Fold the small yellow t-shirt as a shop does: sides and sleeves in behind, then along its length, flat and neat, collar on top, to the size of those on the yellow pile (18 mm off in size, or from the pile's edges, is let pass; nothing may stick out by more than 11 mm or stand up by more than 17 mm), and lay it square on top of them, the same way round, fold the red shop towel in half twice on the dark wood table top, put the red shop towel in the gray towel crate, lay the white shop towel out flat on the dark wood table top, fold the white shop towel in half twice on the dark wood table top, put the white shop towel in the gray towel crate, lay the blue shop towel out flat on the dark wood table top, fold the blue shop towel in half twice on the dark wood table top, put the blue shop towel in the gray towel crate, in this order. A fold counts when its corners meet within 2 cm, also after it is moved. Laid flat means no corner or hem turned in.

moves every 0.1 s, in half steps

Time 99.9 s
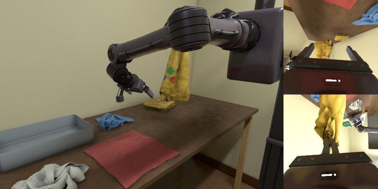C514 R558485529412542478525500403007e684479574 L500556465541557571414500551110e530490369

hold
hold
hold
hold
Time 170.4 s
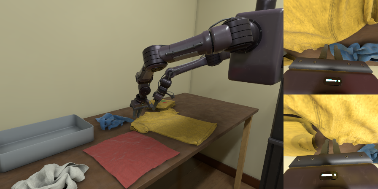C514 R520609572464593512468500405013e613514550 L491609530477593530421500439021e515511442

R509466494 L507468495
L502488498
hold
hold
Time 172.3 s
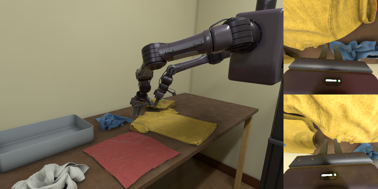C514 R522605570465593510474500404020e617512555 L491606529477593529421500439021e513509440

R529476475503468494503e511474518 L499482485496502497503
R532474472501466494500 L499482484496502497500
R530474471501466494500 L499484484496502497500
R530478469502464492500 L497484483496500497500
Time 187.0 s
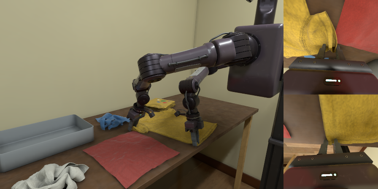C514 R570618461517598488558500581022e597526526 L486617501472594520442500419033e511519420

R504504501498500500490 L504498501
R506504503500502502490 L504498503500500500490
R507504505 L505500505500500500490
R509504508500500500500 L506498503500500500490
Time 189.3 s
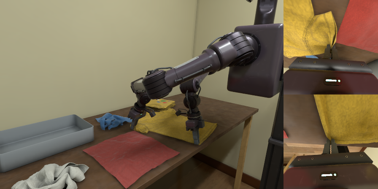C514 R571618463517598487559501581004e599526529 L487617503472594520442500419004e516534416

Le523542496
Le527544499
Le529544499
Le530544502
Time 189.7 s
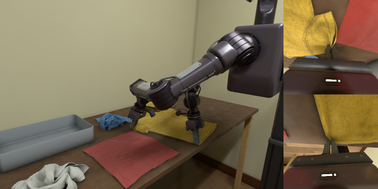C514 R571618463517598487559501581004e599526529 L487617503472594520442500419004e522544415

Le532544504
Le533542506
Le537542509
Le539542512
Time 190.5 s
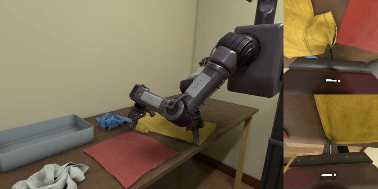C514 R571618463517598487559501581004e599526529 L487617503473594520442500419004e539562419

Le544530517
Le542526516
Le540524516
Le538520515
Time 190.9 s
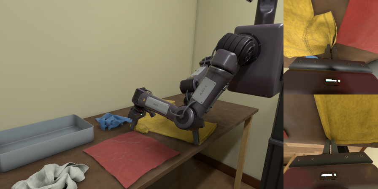C514 R571618463517598487559501581004e599526529 L487617503473594520442500419004e549568422

Le536518515
Le532514512
Le530512512
R504502503 L502494500500500502500e522508510
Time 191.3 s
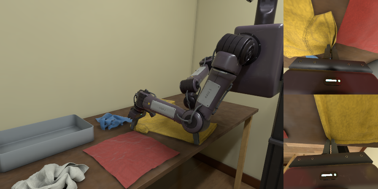C514 R571618463517598487559501581004e599526529 L487617503473594519442500419004e557572425

R504498503498500502500 L502484502497500504500e509504508
R505492505495500505500 L503470505495500505500e498498510
R505484507490500508500 L508456510493500505500
R507478507488500508500 L513448515493500507500
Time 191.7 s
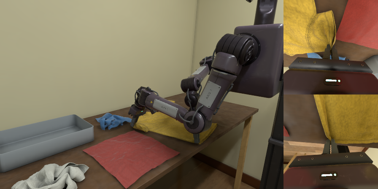C514 R572616464513598483558506581004e601525534 L487612504470594516442496419004e559572427

R508478510488500508500 L517450520493500507500
R510480510488500508500 L518454522491500506500
R510482510488500508500 L521458527491500506500
R510484510488500508500 L523464531493500507500
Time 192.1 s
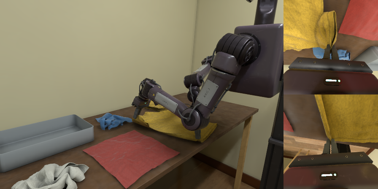C514 R573612467508596475558516580004e606525543 L491602509466593510442488419004e557571432

R512484512488500508500 L526466534493500507500
R513486515490500508500 L528470536493500505500
R513488515490500508500 L529476538493500505500
R513490515490500508500 L531480539493500505500
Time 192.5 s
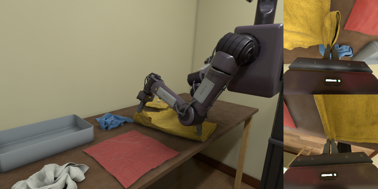C514 R575609470502594467556526578004e614525551 L496596517462592505443481420004e554569437

R515492515488500508500 L531484541493500505500
R515494515489500506500 L533486541493500505500
R515496515491500506500 L533492541493500505500
R513496515490500508500 L531496541493500505500
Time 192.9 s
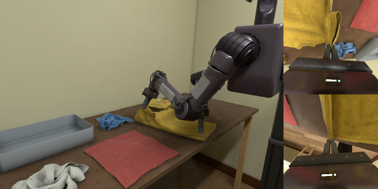C514 R578607473497592460555535576004e623526559 L503593526458591500444474421004e551566443

R513498515490500508500 L530500543493500505500
R515500517491500506500 L532504543493502505500
R515502517490500508500 L533508541493502507500
R513502515488500508500 L531512539493500507500
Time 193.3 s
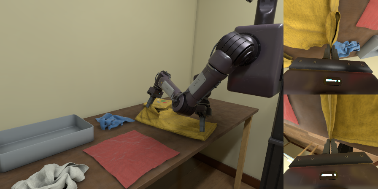C514 R581607477491588453552544573004e633527564 L510594535455589495445467423004e549561451

R514506513488500508500 L530518536493500505500
R512508512488500508500 L528524536493500505500
R510510512488500508500 L526528534493500505500
R510512510488500508500 L523532529493500505500
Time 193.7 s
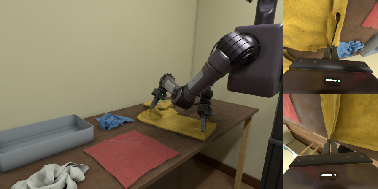C514 R583609480486583445549553569004e643528568 L516600543451586489446460425004e549556460

R508514510488500508500 L522538525493500507500
R507518507488500508500 L519540520493500507500
R507518505488500510500 L513544515493502505500
R506518503490500508500 L508544510493502505500
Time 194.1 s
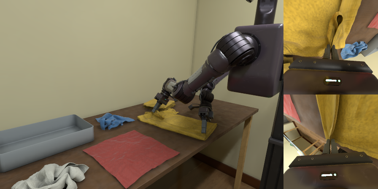C514 R585613482481576438545563563004e651531569 L519609548447583484448453428004e552552468

R502514500493500507500 L506534503495500505500
R500510500495500505500 L502522500497500504500
R500504498 L500510498
hold
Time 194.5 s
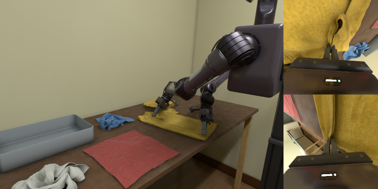C514 R585615483479573435543567561004e654532569 L520615550445581481450450430004e554549472

R501500496500500500500
hold
hold
hold
R496498497 L499498496
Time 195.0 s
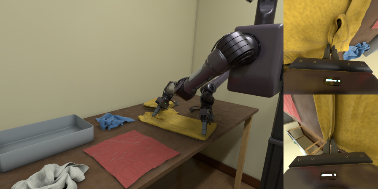C514 R585615482479573435543567561004e654533568 L520615550445581482449450430004e554549472

R497498495
hold
L501498496
R500500498
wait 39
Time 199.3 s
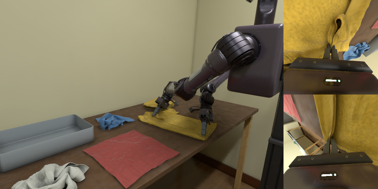C514 R585615482479573435543567561004e654533568 L520615549445581482449450430004e554549471

L497498493
L494498491
L490498490
L492498490
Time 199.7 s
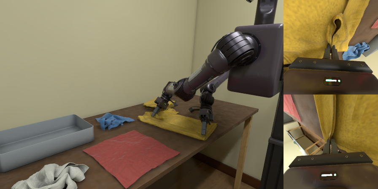C514 R585615482479573435543567561004e654533568 L518615548445581482449450430004e553550470

L495498493
hold
hold
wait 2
R499498496500500500506 L499496496500500500505
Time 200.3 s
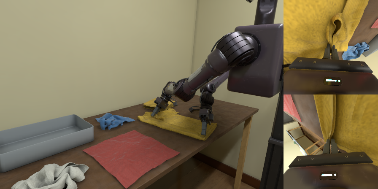C514 R585615482479573435543567561004e654533568 L518615548445581482449450430004e552550470

R497496493500500500514 L498494491500500500514
R495494493 L496494489
R497494493 L496496491
R499496494 L497496493
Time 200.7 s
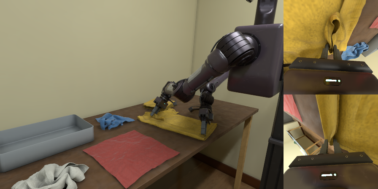C514 R584614481479573435543567561018e653533568 L517614547445581482449450430018e551551468

hold
R500498498
hold
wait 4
R503494505 L506492499
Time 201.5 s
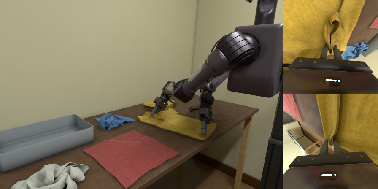C514 R584614481479573435543567560018e653533568 L517614547445581482449450430018e551551468

R504488511 L512484502
R507478518 L518476503
R508472520 L520470504
R509470518 L518466501
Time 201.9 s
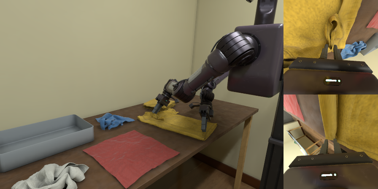C514 R585609485478573435543567561018e656529570 L521608548445581482449450430018e552551468

R506468513 L516464501
R504466511 L512462500
R503464507e504474509 L508462500
R502470502 L504468499
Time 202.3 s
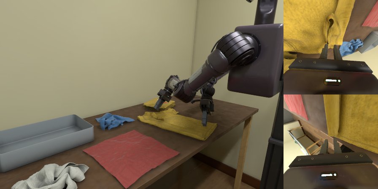C514 R586602488478573435543567561018e659525572 L523601549445581482449450430018e552551468

R502478500 L502476498
L500486498
R500496498
hold
R498498498
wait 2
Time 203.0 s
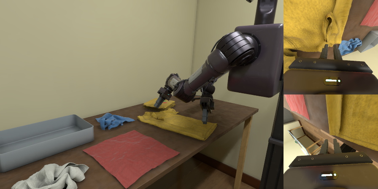C514 R586600488479573435543567560018e660523573 L523598549445581482449450430018e552551469

L496506481500500500495
L489516463500500500489
L484526448
L482532446500500500487
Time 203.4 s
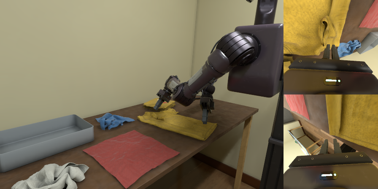C514 R586600488479573435543567560018e660523573 L521602542445581482449450430004e550555462

L488534457
L495536475
L498536487
L500536492
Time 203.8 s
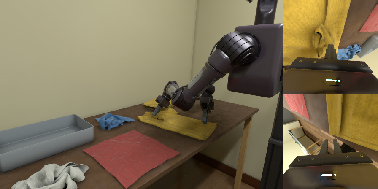C514 R586600488479573435543567561018e660523573 L519610536445581482449450430000e549558457

L503526496
L504516501
L509508508
L513504515
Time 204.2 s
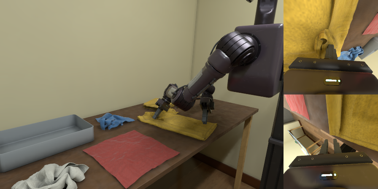C514 R586600488479573435543567561018e660523573 L520615537445581481449450430000e550558458

L516502521
L518500524
L520500524
L520500524
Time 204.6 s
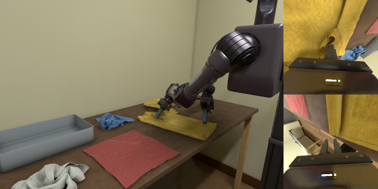C514 R586600488479573435543567561018e660523573 L524615542445581481450449430000e552555464

L520500524
L518500522
L517498520
L515498515502500498500
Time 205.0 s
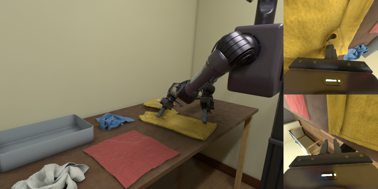C514 R586600488479573435543567561018e660523573 L528615548445581481450449430000e556552470

L511494508507500495500
L508484502514500490500
L508462489521500486500
L510442482524500482500
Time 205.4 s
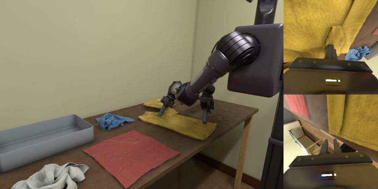C514 R586600488479573435543567560018e659523573 L530611549450586489446460426000e555556465

L506440479521500486500
L503452482514500490500
L502474490507500495500
hold
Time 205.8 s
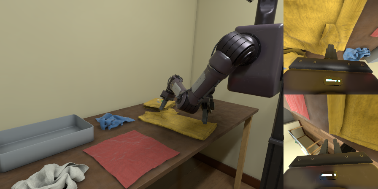C514 R586600488479573435543567561018e660523573 L531602546458591500443474422000e555562456

L498498498
hold
L499498496
L492504488505500497500
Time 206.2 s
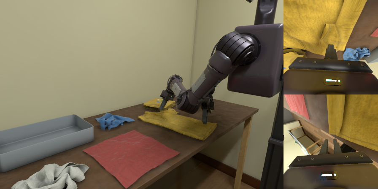C514 R586600488479573435543567560018e660523573 L531602546458591500444473422000e555562456

L483512480509500494500
L471520470514500489500
L460524464519500487500
L459526459519500487500
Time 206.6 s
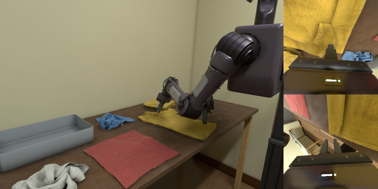C514 R586600488479573435543567560018e660523573 L526605541464593507442484420000e555566447

L462526462519500487500
L471526472514500489500
L483526482509500494500
L494526491
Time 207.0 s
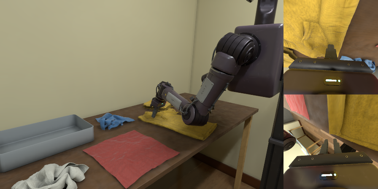C514 R586600488479573435543567561018e660523573 L518612534472594519442499419000e559570438

L495524493
L495520493
L496512491
L494504487
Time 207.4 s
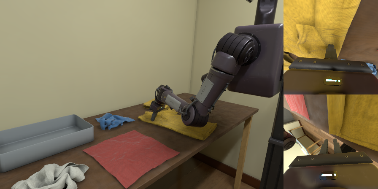C514 R586600488479573435543567561018e659523573 L517616533472594519442499419000e558570436

L493500484
L491500484
L491498484
L492498486
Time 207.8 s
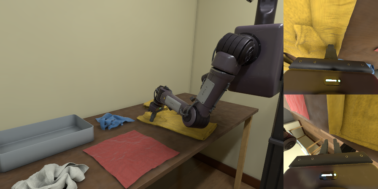C514 R586600488479573435543567561018e659523573 L515616530472594519442499419000e558571434

L494500491
L497500493
L501498496
hold
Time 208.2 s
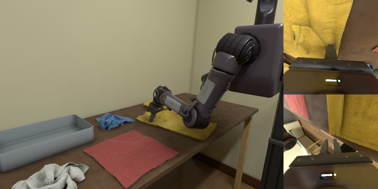C514 R586600488479573435543567561018e659523573 L514616529472594519442499419000e559571434

hold
R504496511501506496500 L500494498
R508494524502514490503 L502490498500500500510
R511490539503520484500 L502484498500500500507
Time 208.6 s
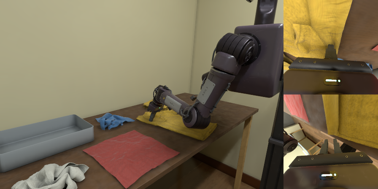C514 R587599491478574436548565559018e662522573 L514616529472594519442499419000e559571434

R515488550506526481504 L502478498500500500508
R514486554506528481500 L503478496
R512488553504530478500 L503478496
R512488551504530478500 L502478498
